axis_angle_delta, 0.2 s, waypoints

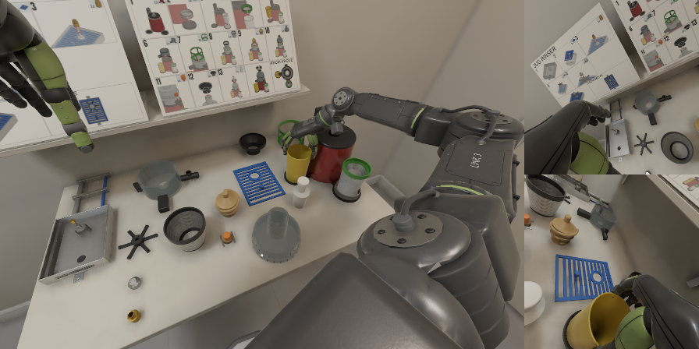R 434 -516 129, 0 0 -100, 82 58 0, 79, tips 16 1 125, 21 94 126, 4 95 125, -13 90 122, -28 91 108. L 426 -24 454, 0 0 -100, -100 0 0, 96, tips 15 12 123, 21 -106 124, 4 -106 125, -13 -107 122, -28 -104 102. Base. Head -40 46. Camera 84 -55 605, 53 -45 -72, -64 -77 0

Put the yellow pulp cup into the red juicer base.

right position: 0.0 0.0 0.0; gripper: 6.3; thumb: -0.1 1.2 0.0; index: 0.0 -0.6 0.1; middle: 0.0 -0.3 -0.1; ring: 0.0 -0.2 0.0; little: 0.0 0.0 0.0
left position: 0.0 0.0 0.0; rotation: -1.00 -0.05 -0.01 0.1
base: 0.0 0.0 0.0
